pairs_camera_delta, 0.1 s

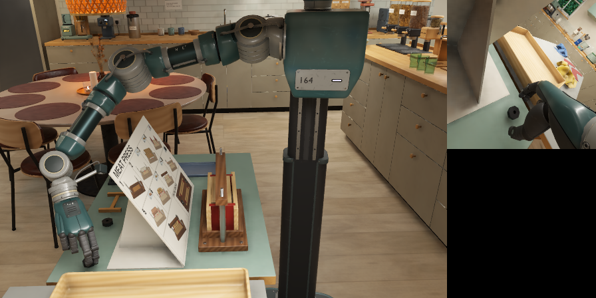R -338 253 936, 2 92 39, 56 31 -77, 65, tips 15 6 125, 23 87 126, 6 86 125, -10 40 66, -21 39 60. Base. Camera 622, -2 -92 -38

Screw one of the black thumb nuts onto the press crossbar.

position x=+0 y=+13 z=+5 rotation rx=+0.0 ry=+0.1 rz=+0.2 grip=-18 thumb thumb_x=+0 thumb_y=+10 thumb_z=+0 index index_x=+0 index_y=-10 index_z=+0 middle middle_x=+0 middle_y=-12 middle_z=+0 ring ring_x=+0 ring_y=+0 ring_z=-1 little little_x=+0 little_y=+0 little_z=-1 | base forward=+0 left=+0 turn_left=+0.0
